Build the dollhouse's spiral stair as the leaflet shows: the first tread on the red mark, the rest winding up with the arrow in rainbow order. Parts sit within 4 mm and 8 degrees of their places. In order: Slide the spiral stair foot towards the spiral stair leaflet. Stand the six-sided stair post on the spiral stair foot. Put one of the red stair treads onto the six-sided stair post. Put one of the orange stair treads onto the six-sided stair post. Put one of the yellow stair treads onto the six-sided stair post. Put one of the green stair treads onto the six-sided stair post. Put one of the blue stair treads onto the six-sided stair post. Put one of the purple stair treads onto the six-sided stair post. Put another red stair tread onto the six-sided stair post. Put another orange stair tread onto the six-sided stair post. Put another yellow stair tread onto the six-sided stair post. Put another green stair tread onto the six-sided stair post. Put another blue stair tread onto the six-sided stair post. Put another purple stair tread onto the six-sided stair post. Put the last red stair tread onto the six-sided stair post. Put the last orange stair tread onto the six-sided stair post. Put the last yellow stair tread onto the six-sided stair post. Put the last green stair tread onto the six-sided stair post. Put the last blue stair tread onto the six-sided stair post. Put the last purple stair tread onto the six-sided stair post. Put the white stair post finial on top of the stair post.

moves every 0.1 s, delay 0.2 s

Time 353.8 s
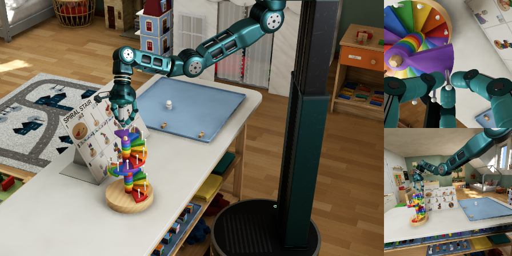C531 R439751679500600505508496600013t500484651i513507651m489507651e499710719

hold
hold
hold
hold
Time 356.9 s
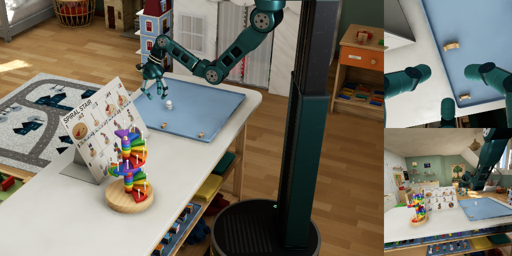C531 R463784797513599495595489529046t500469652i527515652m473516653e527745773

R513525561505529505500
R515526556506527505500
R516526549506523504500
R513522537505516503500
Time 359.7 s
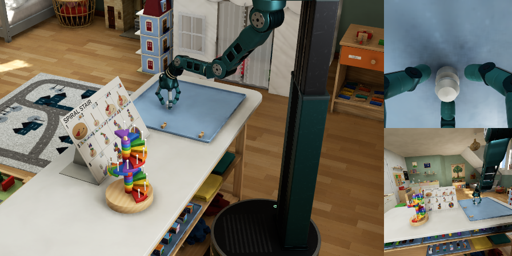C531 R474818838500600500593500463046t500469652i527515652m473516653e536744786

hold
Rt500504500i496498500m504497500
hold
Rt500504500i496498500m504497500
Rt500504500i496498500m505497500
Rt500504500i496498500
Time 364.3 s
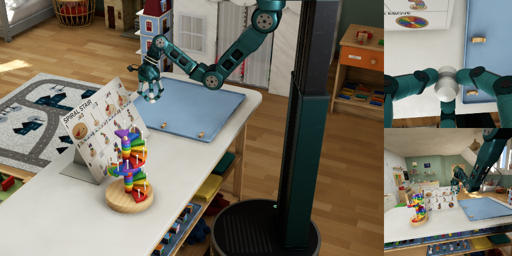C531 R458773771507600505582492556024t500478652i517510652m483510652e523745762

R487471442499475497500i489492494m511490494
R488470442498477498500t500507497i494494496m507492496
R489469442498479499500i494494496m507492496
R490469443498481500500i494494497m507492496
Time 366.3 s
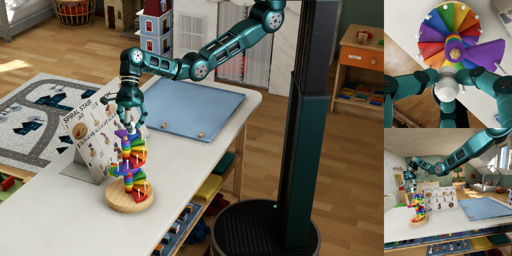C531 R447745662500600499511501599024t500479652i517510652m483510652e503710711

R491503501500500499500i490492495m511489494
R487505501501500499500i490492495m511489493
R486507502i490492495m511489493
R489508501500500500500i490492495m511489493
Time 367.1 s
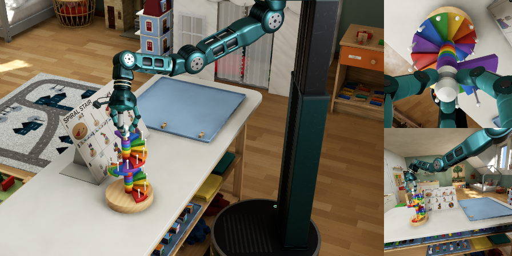C531 R441749663501600500511500599024t500479652i517510652m483510652e500703712

R500507500i490492495m511489493
R500506500i491492495m511489493
R500504500i491492495m511489493
Ri491492495m511489493
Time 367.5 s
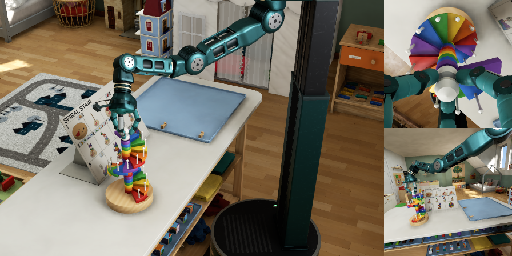C531 R441751663501600500511500599024t500479652i517510652m483510652e500704712

Ri491492495m511489493
Ri491492495m511489493
Ri491492495m511489493
Ri491492495m511489493
R501500500i491492495m511489493
Ri491492495m511489493
R501500499i491492495m510489493
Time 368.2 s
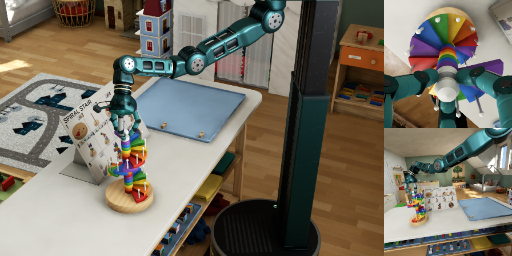C531 R441753663501600500511500599024t500479652i517510652m483510652e500704712

Ri491492495m510489493
Ri491492495m510489493
Ri491492495m510489493
Ri491492495m510489493
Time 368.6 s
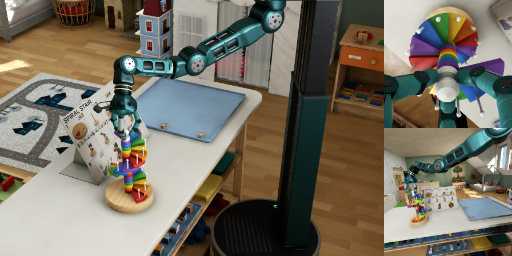C531 R442753663501600500511500599024t500479651i517510652m483510652e501704712

Rt500511495i491492495m510489494
Rt500507497i494495497m506493496
Rt500501500i499499500m501499500
Rt500499500i501500500m499500500
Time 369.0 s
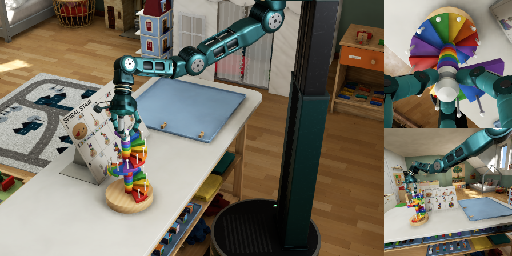C531 R442753663501600500511500599024t500479651i517510652m483510652e501704712

Rt500498500i501501500m499501500
Rt500498500i502501500m499501500
Rt500498500i502501500m498501500
Rt500493500i507504500m493504500
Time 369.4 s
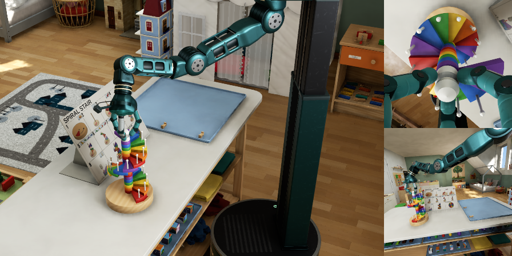C531 R442753663501600500511500599027t500477652i518511652m481511652e501704712

Rt500487500i512507500m488507500
Rt500483500i516509500m484509500
Ri513507500m487508500
hold
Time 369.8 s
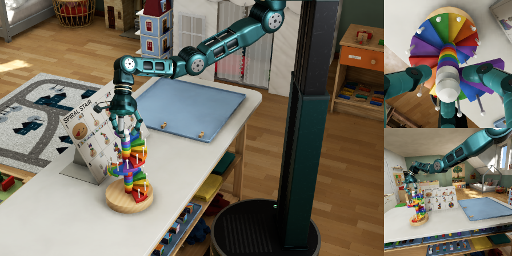C531 R442753663501600500511500599047t500467652i527516652m473515652e501704712

hold
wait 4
R500499500
R500496500
R500490500
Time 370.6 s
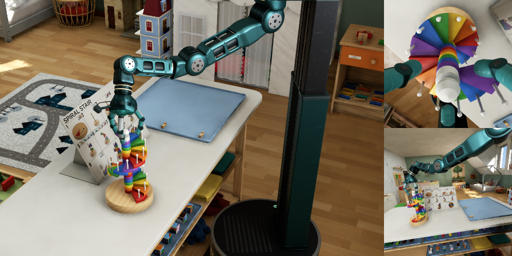C531 R442753663501600500511500599069t500457652i537521652m463522652e501704712

R501482501
R502476502
R505471504
R509467506
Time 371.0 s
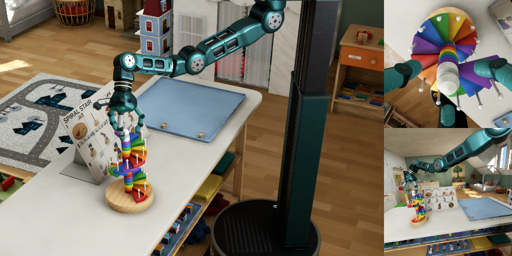C531 R442748663501600500511500599069t500457652i537521652m462522652e500703711

R512466508
R512470508
R509478506
R505487504
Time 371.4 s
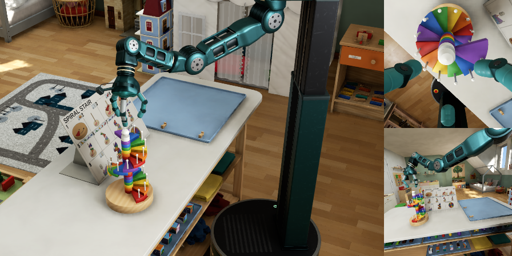C531 R444736665500600499511501599069t500457652i537521652m462522652e500703712

R502494502
hold
hold
hold
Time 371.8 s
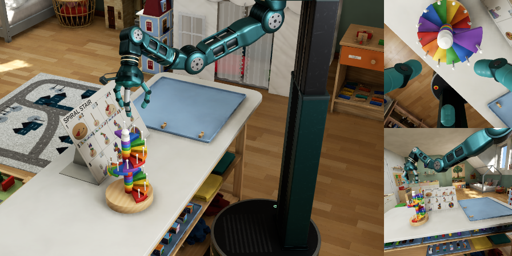C531 R448728667501600499511501599069t500457652i537521652m462522652e500703712

hold
hold
hold
hold
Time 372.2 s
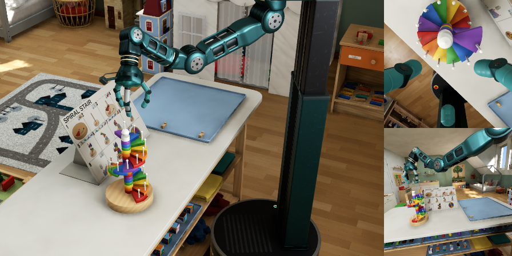C531 R448728667501600500511500599069t500457652i537521652m462522652e500703712

hold
hold
hold
hold
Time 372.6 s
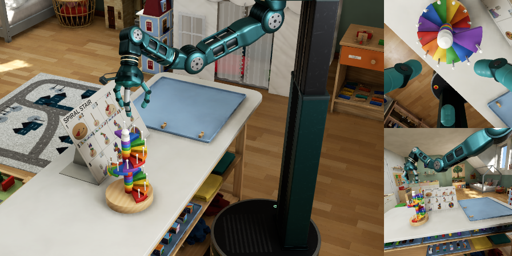C531 R448728667501600500511500599069t500457652i537521652m462522652e500703712

done
